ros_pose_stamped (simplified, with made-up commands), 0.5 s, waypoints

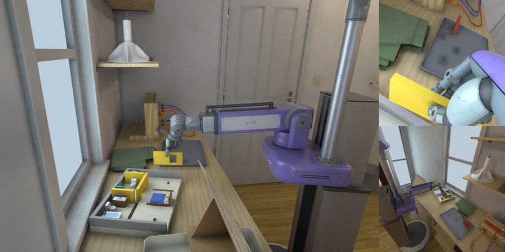R 628 -34 969, 25 2 -97, 4 -100 -1, 9, tips 15 33 122, 24 57 122, 6 58 123, -8 29 72, -17 31 64. Base. Camera 424 1068 1471, 8 -95 -30, -100 -9 1
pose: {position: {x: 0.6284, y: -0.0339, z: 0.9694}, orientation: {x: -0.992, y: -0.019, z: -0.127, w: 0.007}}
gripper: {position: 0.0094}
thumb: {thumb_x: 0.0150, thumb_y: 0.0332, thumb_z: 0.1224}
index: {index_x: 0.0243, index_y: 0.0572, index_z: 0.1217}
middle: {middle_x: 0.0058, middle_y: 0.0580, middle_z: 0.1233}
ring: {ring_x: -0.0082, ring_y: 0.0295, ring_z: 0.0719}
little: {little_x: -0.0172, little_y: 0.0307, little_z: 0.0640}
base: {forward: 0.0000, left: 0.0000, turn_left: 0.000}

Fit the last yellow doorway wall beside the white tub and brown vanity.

pose: {position: {x: 0.6517, y: 0.0745, z: 0.9768}, orientation: {x: -0.944, y: -0.303, z: -0.120, w: 0.047}}
gripper: {position: 0.0000}
thumb: {thumb_x: 0.0159, thumb_y: 0.0392, thumb_z: 0.1208}
index: {index_x: 0.0237, index_y: 0.0541, index_z: 0.1208}
middle: {middle_x: 0.0057, middle_y: 0.0551, middle_z: 0.1222}
ring: {ring_x: -0.0084, ring_y: 0.0294, ring_z: 0.0707}
little: {little_x: -0.0163, little_y: 0.0309, little_z: 0.0644}
base: {forward: 0.0000, left: -0.0002, turn_left: 0.000}
